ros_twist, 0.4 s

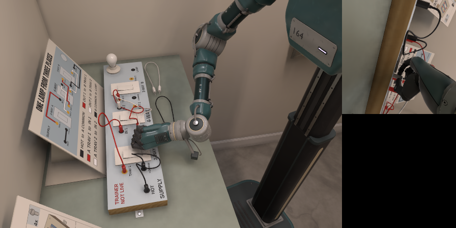R 473 -204 54, 36 -84 -40, 93 37 6, 0, tips 18 35 105, 21 56 108, 7 45 62, -10 43 56, -22 42 51. Base. Camera 609 394 787, -28 -63 -72, -92 39 1

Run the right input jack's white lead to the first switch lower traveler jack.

twist: {linear: {x: 0.000, y: 0.000, z: 0.000}, angular: {x: 0.00, y: 0.00, z: 0.00}}
gripper: {position: 0.005}
thumb: {thumb_x: -0.003, thumb_y: -0.024, thumb_z: 0.007}
index: {index_x: 0.002, index_y: 0.027, index_z: 0.011}
middle: {middle_x: 0.000, middle_y: 0.000, middle_z: 0.000}
ring: {ring_x: 0.000, ring_y: 0.000, ring_z: 0.000}
little: {little_x: 0.000, little_y: 0.000, little_z: 0.000}
cmd_vel: {linear: {x: 0.000, y: 0.000}, angular: {z: 0.000}}
